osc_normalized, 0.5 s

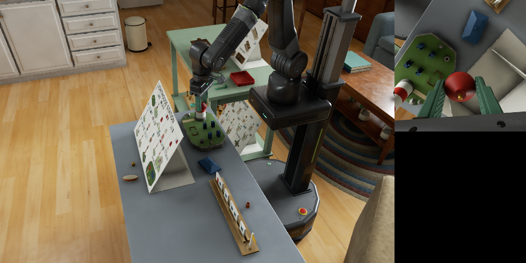R 476 62 1012, 1 1 -100, 72 70 1, 41. Base. Camera 814 1058 1739, -24 -74 -63, -95 31 -1

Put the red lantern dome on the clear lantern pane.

[-0.220, -0.680, 0.267, 0.000, 0.000, 0.000, 0.32, 0.000, 0.000, 0.000]
